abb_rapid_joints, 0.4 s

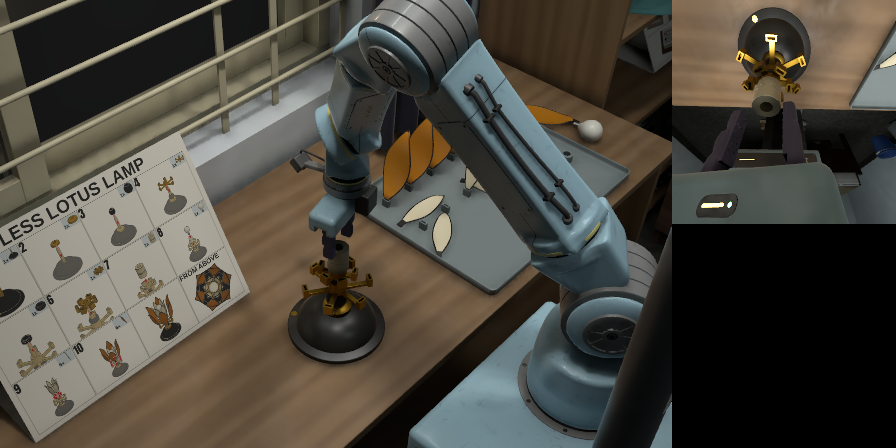R joints -33 35 -38 125 31 37 120, 466 26 202, 0 -1 -100, 25 -97 1, 44. Torso joints 532. Base. Camera -205 781 1139, 50 -54 -67, -73 -69 2
MoveAbsJ [-33.2,35.4,-37.9,125.2,31.5,37.4,120.2], vmax, fine, tool0;
g_MoveTo 44.0;
Set_torso [532.1];
Set_base [0.0,0.0,0.0];

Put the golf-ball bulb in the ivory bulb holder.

MoveAbsJ [-35.4,33.2,-40.8,124.6,27.4,40.7,121.9], vmax, fine, tool0;
